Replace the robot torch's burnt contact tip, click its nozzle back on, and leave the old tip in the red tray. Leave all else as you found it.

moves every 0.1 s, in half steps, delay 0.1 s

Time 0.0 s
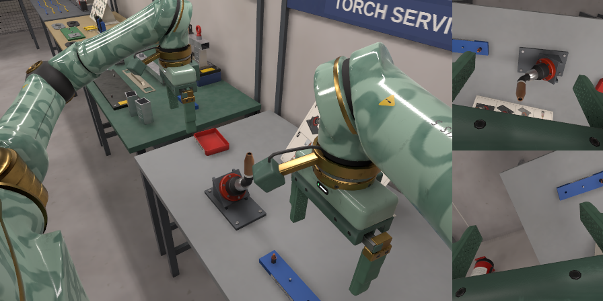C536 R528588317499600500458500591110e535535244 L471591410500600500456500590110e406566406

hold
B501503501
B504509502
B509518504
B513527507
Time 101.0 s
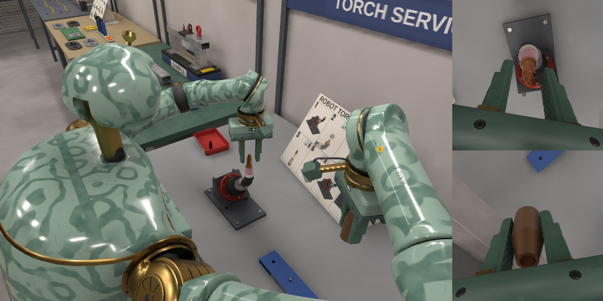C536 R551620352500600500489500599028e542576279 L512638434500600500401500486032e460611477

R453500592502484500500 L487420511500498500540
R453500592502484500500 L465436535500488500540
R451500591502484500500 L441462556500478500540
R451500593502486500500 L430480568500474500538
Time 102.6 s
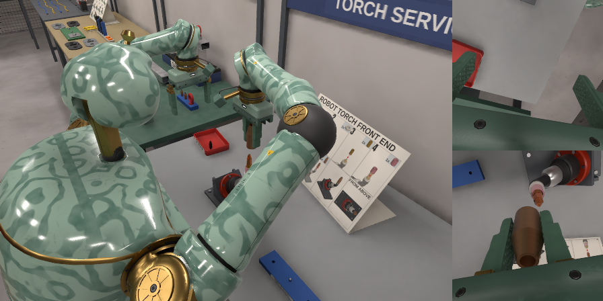C536 R511626432500600500446501584028e528571362 L468620477500600500421500438110e401587489

R498554508
R502552500
R502546499
R500540498
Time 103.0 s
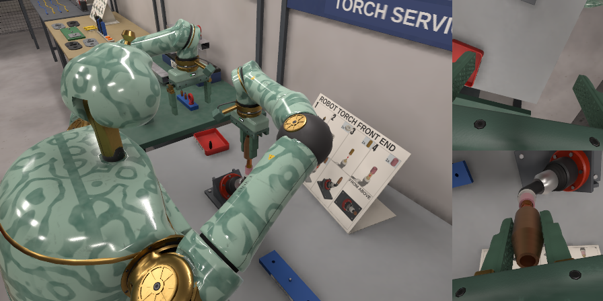C536 R510636434500600500446500584028e530576364 L468619476500600500421500438110e401587489

R500534498
R500520500
hold
hold
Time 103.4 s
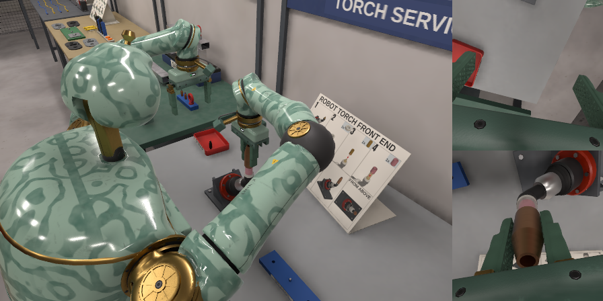C536 R510643434500600500446500584028e531580364 L468619476500600500421500438110e401587489

hold
hold
hold
R500498498 L499498498
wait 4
R499500498
R499504498
R498508500
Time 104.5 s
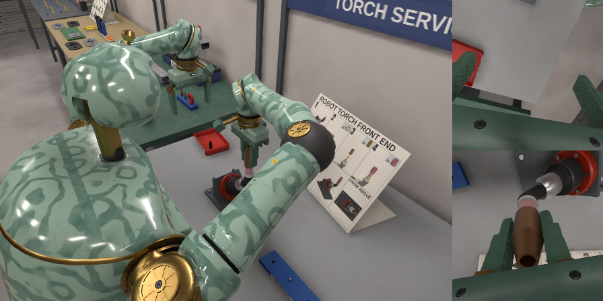C536 R510643433500600500446500584028e532580364 L468619476500600500421500438110e401587489

R498510500
R499508498
R500508498
R500510498
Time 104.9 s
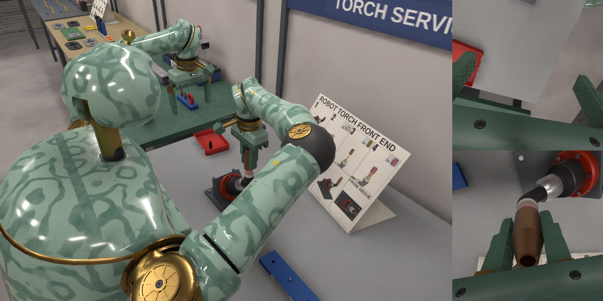C536 R510645433500600500446500584028e532581364 L468619476500600500421500438110e401587489

R500510500
R500510500
R498508500
R498508500
